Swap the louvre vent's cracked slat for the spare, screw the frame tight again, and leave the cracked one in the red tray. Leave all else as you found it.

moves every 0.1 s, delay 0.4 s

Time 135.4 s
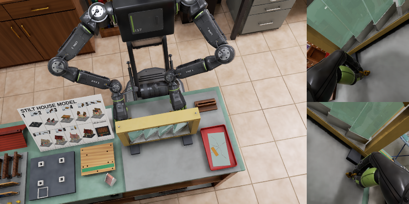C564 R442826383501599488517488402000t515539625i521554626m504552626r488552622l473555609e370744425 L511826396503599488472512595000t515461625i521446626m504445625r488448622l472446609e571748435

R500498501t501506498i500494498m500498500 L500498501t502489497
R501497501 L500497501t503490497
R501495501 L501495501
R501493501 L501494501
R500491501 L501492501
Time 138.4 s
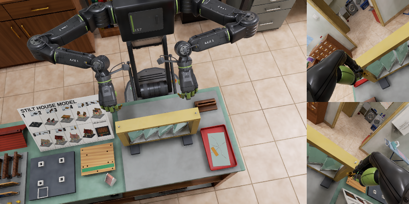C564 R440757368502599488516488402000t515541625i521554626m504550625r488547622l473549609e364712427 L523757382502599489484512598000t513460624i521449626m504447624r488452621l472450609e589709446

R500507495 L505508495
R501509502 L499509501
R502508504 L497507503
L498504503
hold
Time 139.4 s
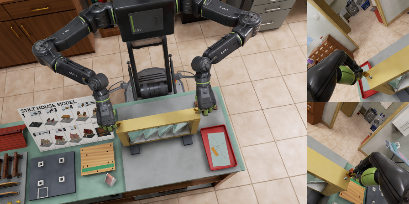C564 R440759351502599488516488402000t515541625i521554626m504550625r488547622l473549609e369713422 L537760367502599488485512598000t513460624i521449626m504447624r488452621l472450609e591712448

R500505502 L499504502e499498499
R501503502 L499503501
R501501501 L500503501
R501501501 L500501501
R501501502 L499501502
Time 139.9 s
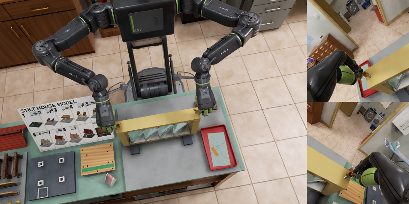C564 R439762351502599488516488402000t515541625i521554626m504550625r488547622l473549609e368714422 L537762367502599488484512598000t513460624i521449626m504447624r488452621l472450609e591712448

R501501503 L498502502
R501502502i499492497 L498502502
R500502501 L499501501
R500502501 L500501501
L501501501
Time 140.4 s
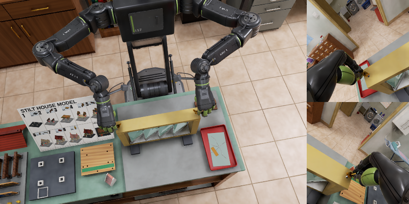C564 R439763351502599488516488402000t515541625i521554626m504550625r488547622l473549609e368715422 L536764368502599488484512598000t513460624i521449626m504447624r488452621l472450609e591713447

hold
hold
hold
hold
hold
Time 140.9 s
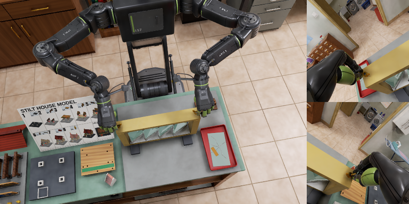C564 R440765351502599488516488402000t515541625i521554626m504550625r488547622l473549609e368715422 L536765368502599488484512598000t513460624i521449626m504447624r488452621l472450609e591714447

L499499501
hold
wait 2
R499499500500495500500t501505498i500495498 L501498501500515500500t504493498i500503499
R499499499500487500500t500502500i500498500 L502498500501529500500t501498500i500501500
R499499499503478501500t500499500i500501500m500501500r500501500l500501500 L502498500503533500500t500501500i500499500m500499500r500499500l500499500
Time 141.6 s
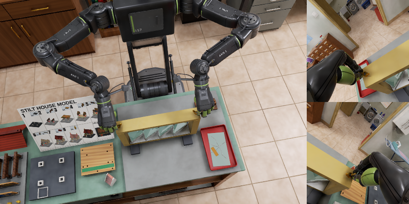C564 R440765351502599488516488402000t515540625i521553626m504550625r488547622l473549609e368715422 L536765367502599488484512598000t513460624i521448626m504447624r488452621l472450609e591714447

R500499500506472502500t500497500i500504500m500504500r500504500l500504500 L501498500506531499500t500503500i499497501m500496500r500496500l500496500
R504499500509474504500t500495499i500505499m500506500r500506500l500505500e508494493 L497498499509526497500t500505499i500496500m500494500r500494500l500495500
R508498502512480506500t500494499i500507499m500509500r500514501l499511500e518491485 L493498500512520495500t501507500i500491499r500488500l500489500
R511498505513489508500t500496500i500504500r500509500l500508500 L490498503514512494500t501504500i500489498m500497501l500492500
R511499507512499508500t500498500r500506500l500506500 L489500505514506493500l500493500
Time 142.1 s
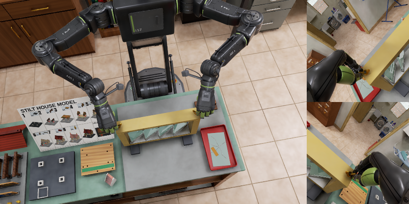C564 R439765351503600494544493410000t515539625i521555626m504551625r488549622l473550609e367715424 L536765367498600494529507596001t513461625i521446627m504445624r488451621l472449609e595714452

R507498505508519505500l500504500 L493498504508511495500i500498499
R501499502503539502500i500499500m500500501 L498499504503520498500i500503500e494500494
R499499501500549501500 L500499504500525500500
R500498500499552501500e519488490 L500498502499527500500
R499499499500553501500 L501500501500527500500
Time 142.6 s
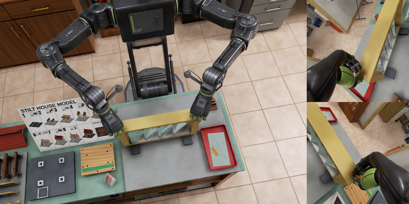C564 R443765353492599515549517414012t515533624i521561626m504560625r488560622l473561609e376711416 L532765369509598515552483584014t514467624i521436625m504440625r488439621l472438609e587712443

R498499499500553501500m500498499 L501500501500528500500
R497500501500553501500e531495486 L500500502500528500500
R498499502500553501500m500498498 L500499503500528499500i500502500
R499498502500553501500m500498499 L501499504500528499500
R499499502500553501500t501502500e533504488 L501499504500528500500
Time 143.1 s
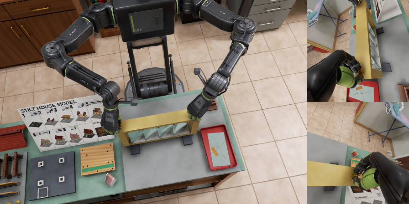C564 R443764352508598516457517411013t515532624i521560625m504562626r488561622l472563609e386705411 L532765369515598509586483548013t514467624i521438625m504440625r488439621l472437609e584715440

R499499502500553501500m500497499e534501490 L501500503500528500500i501503500
R500498502500550501500e532495494 L501499502500525500500i501503500
R501492501500515500500t502503500e516485500 L501493501500499499500
R501485500500472499500t502503499m500497499e492480507 L500486500500466499500i500503499
R501483502500450499500e477484510 L500483501499449500500i500503499e522485519
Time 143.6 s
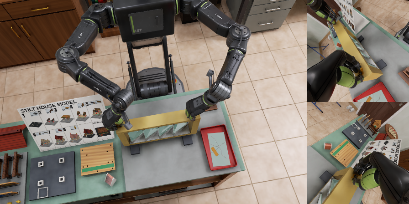C564 R442765352517599502402517489014t514532625i521560625m504561625r488561622l472563609e403705405 L532765369517599499598483498013t514467624i521438626m504440625r488439621l472437609e578718434

R501485503499446500500t500500499m500500501e472491511 L499484501499445501500e520483519
R501491501499448500500t499498501m500501501e470500510 L499489500499447502500i500499500e514484516
R500497500499450500500t499498501m500502501e470506510 L499496499499450502500e509485512
R500500500499451500500m500501500 L499499498498451502500
R500499502499451499500 L500499500498451501500
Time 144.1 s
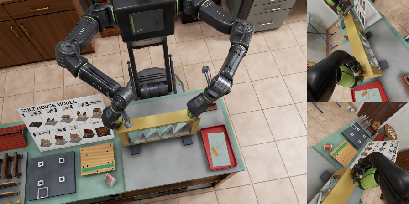C564 R443759352514599508415516451009t516535624i521560625m504559625r488561622l472563609e398697409 L533759369516598509585482550011t514467624i522442625m504440625r488439621l472437609e584712440

R500499503499451499500e472509513 L501498502498450501500
R500499503498450499500 L500498502498450501500
R499499503497450499500 L500498502498450500500e482486487
R499499502498452498500 L500499502498451500500
R499499500498454497500 L500499502498453499500
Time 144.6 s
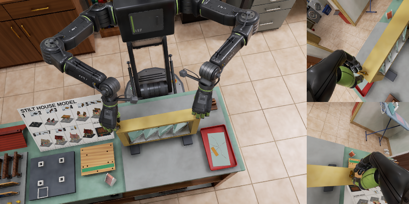C564 R443758353501599515490515402012t515533625i521560625m504560625r488561622l472563609e381701415 L533759369502599515510485598012t514467624i522440625m504440625r488439621l472437609e586704444

R499499500498454497500 L500499502499454499500e471491481
R499499500498454497500 L499499503499454498500
R499498500498455497500 L499499504499454498500
R499499500499453497500 L498500504500453498500
R501499499499450496500 L498500503501450497500e457496481
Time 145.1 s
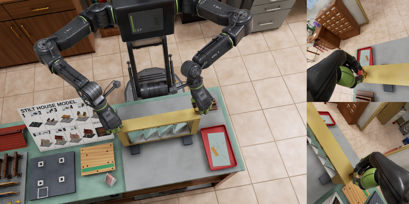C564 R442758353493599507571510431012t515533625i521560625m504560625r488561622l472563609e374709418 L533758369492599507428489569012t514467624i522440625m504440625r488439621l472437609e575698436

R502499499499449496500 L497500502501449497500e451491483
R502499499500450496500 L497498501500451497500
R502499500500460496500 L497499502501461497500
R503498501500479498500 L500500503501480499500
L501499503
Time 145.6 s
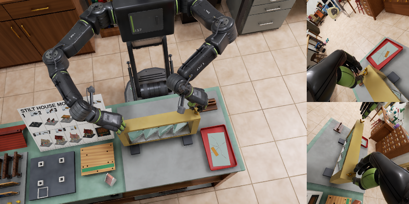C564 R442758351496600500599504513012t515533625i521560625m504560625r488561622l472563609e385716410 L531758370495600500401495485012t514467624i522440625m504440625r488439621l472437609e554696426

L500498503500500500500
hold
hold
hold
L502500501
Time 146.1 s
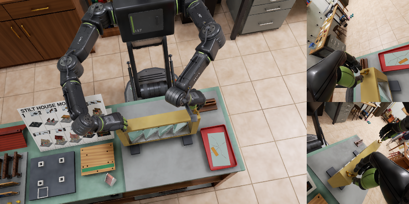C564 R443758351499600500587501548012t515533625i521560625m504560625r488561622l472563609e397717405 L531758370498600499413498451012t514467624i522440625m504440625r488439621l472437609e547699423

R501500502 L503500501
hold
R501499502
hold
hold
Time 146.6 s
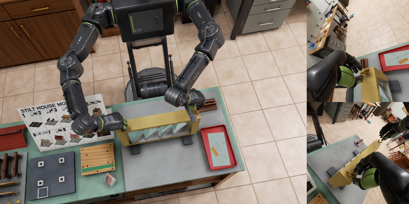C564 R443758350499600500588501548012t515533625i521560625m504560625r488561622l472563609e398717405 L531758369498600499413498451012t514467624i522440625m504440625r488439621l472437609e547699423

R502506509496498508500 L507506499496503508500
R504512515492496514500 L511511498492505514500e532499509
R505514512494497511500 L510513500494504511500m500499500e523501507
R503512506498503504500e497502501 L504512501498505504500
R499509501500524501500e484500507 L499508499499523500500
R498502498500545500500e471496514 L496502498499544500500
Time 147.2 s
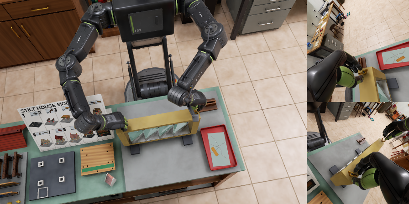C564 R443762353489599494585513550012t515533625i521560625m504560625r488561622l472563609e394717406 L533761368488599494412486455012t514467624i522440625m504440625r488439621l472437609e554699425

R499499499500554500500 L497499500500553500500
R501497500499555500500 L499497501500553500500i499500500
R501498499499552500500 L499499501500550500500m500501500e523496513
R500499498500550500500m500497499 L499500500500548500500i499503499
R499499498500549500500 L498499500499547500500i500504499
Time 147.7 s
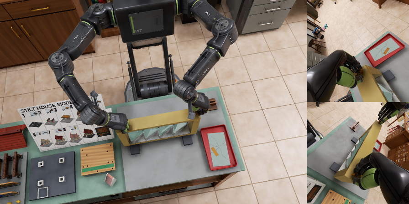C564 R443765354482598501598518499013t515533625i521560625m504562626r488561622l472563609e384716411 L533765368482598502402482509014t514467624i522438626m504439625r488439621l472437609e563698429

R499498499500548501500m500496498 L497499501499546500500i500505499e523505514
R499498499500548501500m500496498 L498499502500546500500
R499498499500550501500 L499499503500548499500
R498499500500551501500m500496499e516487493 L499499503500549500500i501505498e518512511
R498499501499550501500m500496499 L499499503500548500500
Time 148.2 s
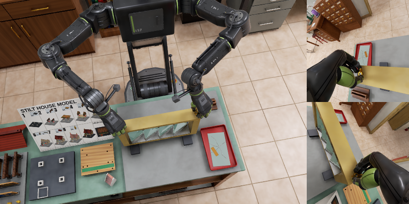C564 R444765353490598515557518420013t515533625i521560625m504562626r488561622l472563609e377709416 L532765368490598515447482583013t514467624i521438626m504440625r488439621l472437609e576698437

R498498501499549500500 L499499503499547500500
R498499501500548500500m500496498e526494488 L499500504500547500500
R498499501501548501500 L500500504500546500500e501524495
R498498502500548501500 L500500504501547500500i499504499e496537490
R499498502500551501500t500501499 L502500504501550500500e489537485
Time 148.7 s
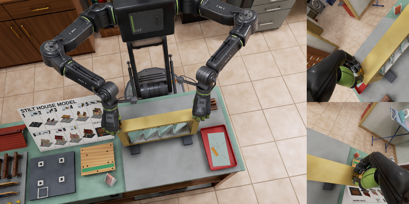C564 R443765352506599516470517406013t515533625i521560625m504561626r488561622l472563609e384704413 L532765368506598516533482593012t515467624i522439625m504440625r488439621l472437609e585704443

R499499502500555501500 L502501505501554500500
R499499502500557501500 L502500504500556499500i500505499
R500498503500546500500t501502500e529502493 L501498504500545499500
R501491501500503500500t502502500 L501491502500503500500
R502484500500462499500t502502500e486484508 L501485501500462500500e516490513
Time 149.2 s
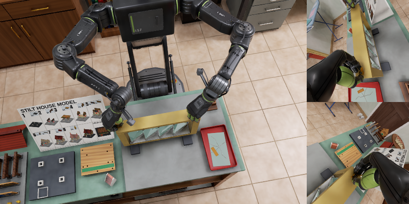C564 R443765352516599505406517471013t514532624i521560625m504560625r488561622l472563609e400703406 L533765369517598505594483528013t515467624i521439625m504440625r488439621l472437609e582719437

R502485502500447499500m500498500e475486511 L501485501500446500500e523486517
R502491502500445500500m500502501e471496510 L499490501499445500500i500501500e517487516
R501496500500447499500t500499500m500503501 L498495498499447500500i500497501e512487513
R500500499500449499500 L498499497499448501500i500496501e506488507
R501500500500449499500 L499500498500448501500
